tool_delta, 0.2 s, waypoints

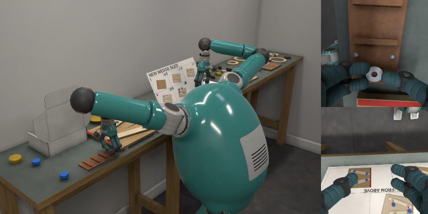R 236 697 1902, 0 100 0, -65 0 -76, 49, tips 0 -34 146, 12 32 147, -12 32 147. L -235 849 1445, 1 100 0, -76 1 65, 15, tips 0 18 130, 12 -14 131, -12 -15 131. Base. Camera 865, 0 40 92, 100 0 0

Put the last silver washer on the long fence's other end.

R499500500500500500499t500500500i500500500m500500500 L496500479500500500485t500496499i500503499m500503499 B500500500
